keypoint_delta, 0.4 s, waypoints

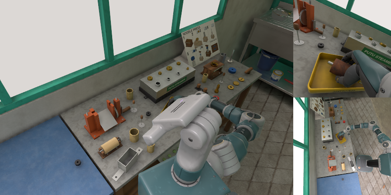R 202 977 904, -33 94 -7, -65 -17 74, 46, tips 15 17 124, 20 78 125, 3 77 124, -13 76 122, -28 76 109. Base. Camera 1005, 2 69 72, 100 -3 0

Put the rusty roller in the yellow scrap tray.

R500501500507501492493498507t500493500i500507500m500507500r500506500l500509500 B500500500
